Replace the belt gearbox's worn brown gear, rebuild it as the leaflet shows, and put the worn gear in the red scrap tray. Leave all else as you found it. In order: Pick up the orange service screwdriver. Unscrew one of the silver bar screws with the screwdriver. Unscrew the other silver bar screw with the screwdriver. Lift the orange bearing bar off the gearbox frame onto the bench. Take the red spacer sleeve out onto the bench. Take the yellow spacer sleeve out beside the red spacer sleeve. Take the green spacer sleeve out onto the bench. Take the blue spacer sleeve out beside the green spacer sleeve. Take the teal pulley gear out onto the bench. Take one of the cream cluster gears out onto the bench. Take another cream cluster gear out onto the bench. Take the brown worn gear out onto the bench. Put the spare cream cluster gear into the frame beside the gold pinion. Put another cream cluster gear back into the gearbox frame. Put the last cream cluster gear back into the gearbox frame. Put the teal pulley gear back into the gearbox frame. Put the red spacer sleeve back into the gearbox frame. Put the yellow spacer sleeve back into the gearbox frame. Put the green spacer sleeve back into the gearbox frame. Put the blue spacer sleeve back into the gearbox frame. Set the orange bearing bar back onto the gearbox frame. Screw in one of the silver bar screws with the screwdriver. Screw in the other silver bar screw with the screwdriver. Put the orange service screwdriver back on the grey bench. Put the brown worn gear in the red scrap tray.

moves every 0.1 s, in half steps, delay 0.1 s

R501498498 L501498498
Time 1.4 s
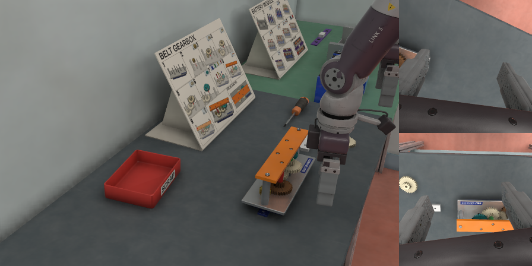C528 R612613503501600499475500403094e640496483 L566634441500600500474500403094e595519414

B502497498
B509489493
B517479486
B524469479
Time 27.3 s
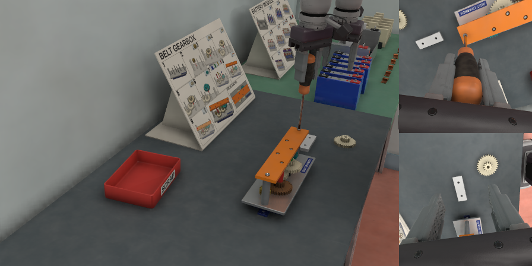C528 R604620570500600500589500455060e630503545 L571612528500600500421500439030e594511479

L502504497500388500500
L502502497500388500500
L501502496500390500500
L501502496500388500500
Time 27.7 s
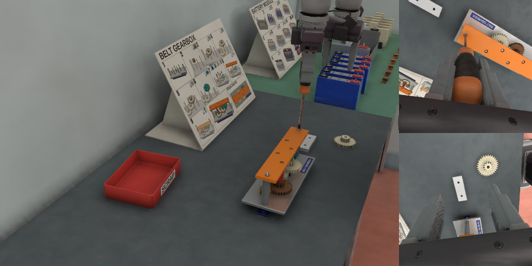C528 R604620570500600500589500455060e630503545 L571612528500600499495499400030e594511479

L502502497502386501500
L502502497502388501500
L501502496500390500500
L499502497500388500500
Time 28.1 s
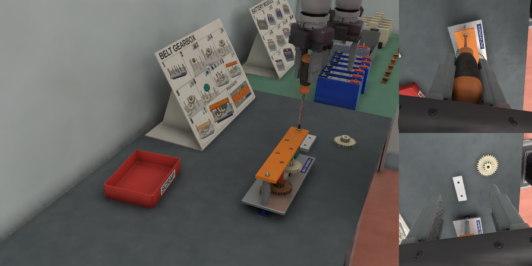C528 R604620570500600500589500455060e630503545 L572612528500600500572500431030e594511479

L501502498500388500500
L502502497500396500500
L502494497500436500500
L502488497500486500500
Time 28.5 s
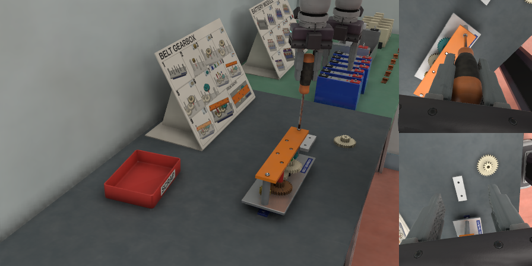C528 R604620570500600500589500455060e630503545 L571612528500600500600500507030e594511479

L502488497500544500500
L502494497500590500500
L502496497500606500500
L499498497501610498500
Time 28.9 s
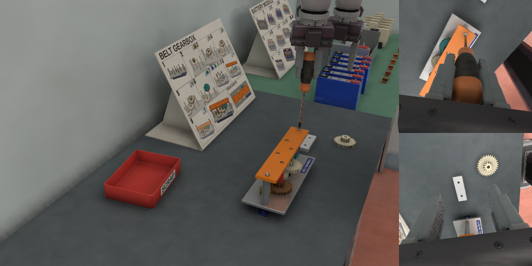C528 R604620570500600500589500455060e630503545 L572611528500600500598500480030e594510479

L499498497501610498500
L501498496500612500500
L501498496500612500500
L502498497501612498500
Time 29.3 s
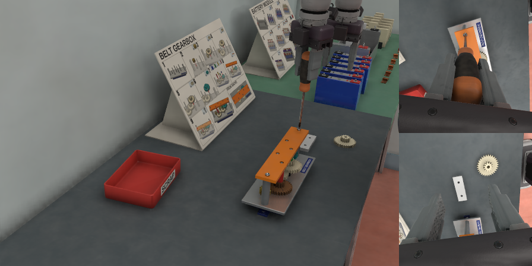C528 R604620570500600500589500455060e630503545 L571611528500600500549500413030e594510478

L501498498501612498500
L499498497500610500500
L499498497500612500500
L501498496500612500500
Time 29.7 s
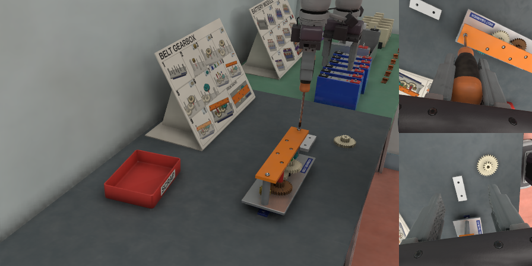C528 R604620570500600500589500455060e630503545 L571611528500600500466500406030e594510478

L501498496500612500500
L501498498500612500500
L501498498500612500500
L499498497500612500500
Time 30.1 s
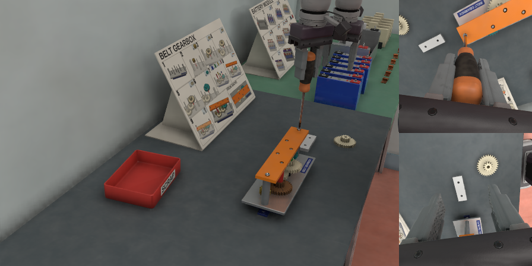C528 R604620570500600500589500455060e630503545 L571611528500600499406500465030e594510478

L499498497500610500500
L501498498501612498500
L501496498501612498500
L502498497502612501500
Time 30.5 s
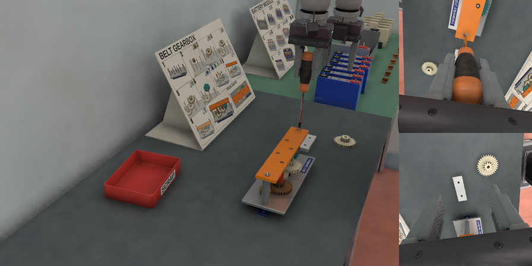C528 R604620570500600500589500455060e630503545 L571611528500600499413501549030e594510479

L502498497502612501500
L501498498500602500500
L499500497500564500500
hold
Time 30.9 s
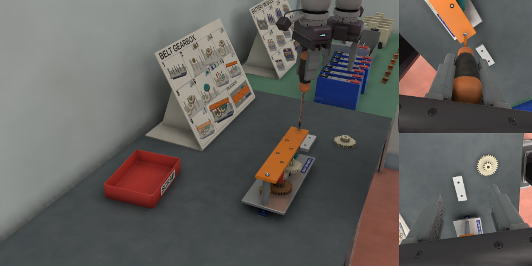C528 R604620570500600500589500455060e630503545 L571611528500600500478500598030e594510479

L502498497500504500500
hold
hold
hold
